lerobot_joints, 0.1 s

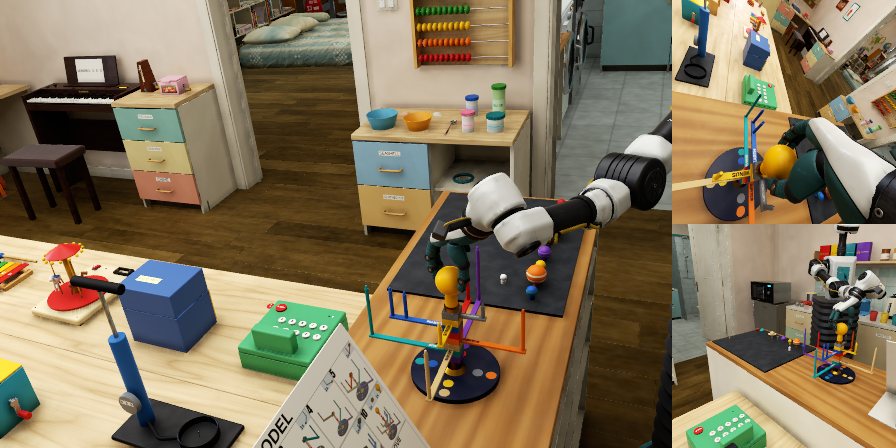R joints 64 -13 36 -44 -99 87, 646 -203 233, 1 0 -100, 13 -99 0, 47, tips 15 15 124, 24 78 125, 6 78 125, -10 42 57, -21 42 52. Torso joints 443. Base. Camera 1170 646 894, -31 -83 -46, -90 41 -13
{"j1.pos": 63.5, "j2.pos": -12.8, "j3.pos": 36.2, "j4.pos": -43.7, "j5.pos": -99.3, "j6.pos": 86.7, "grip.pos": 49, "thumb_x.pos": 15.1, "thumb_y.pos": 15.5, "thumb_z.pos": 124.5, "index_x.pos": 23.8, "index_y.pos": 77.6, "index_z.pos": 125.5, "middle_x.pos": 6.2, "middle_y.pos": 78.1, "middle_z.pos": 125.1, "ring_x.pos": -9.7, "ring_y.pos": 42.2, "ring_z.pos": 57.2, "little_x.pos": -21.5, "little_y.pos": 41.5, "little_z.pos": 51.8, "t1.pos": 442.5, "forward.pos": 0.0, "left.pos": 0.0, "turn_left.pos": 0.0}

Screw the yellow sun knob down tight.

{"j1.pos": 61.9, "j2.pos": -13.0, "j3.pos": 39.6, "j4.pos": -43.9, "j5.pos": -98.8, "j6.pos": 82.2, "grip.pos": 48, "thumb_x.pos": 15.2, "thumb_y.pos": 14.9, "thumb_z.pos": 124.5, "index_x.pos": 23.8, "index_y.pos": 78.2, "index_z.pos": 125.5, "middle_x.pos": 6.2, "middle_y.pos": 78.6, "middle_z.pos": 125.1, "ring_x.pos": -9.8, "ring_y.pos": 41.8, "ring_z.pos": 57.7, "little_x.pos": -21.2, "little_y.pos": 41.6, "little_z.pos": 51.6, "t1.pos": 442.5, "forward.pos": 0.1, "left.pos": 0.0, "turn_left.pos": 0.0}
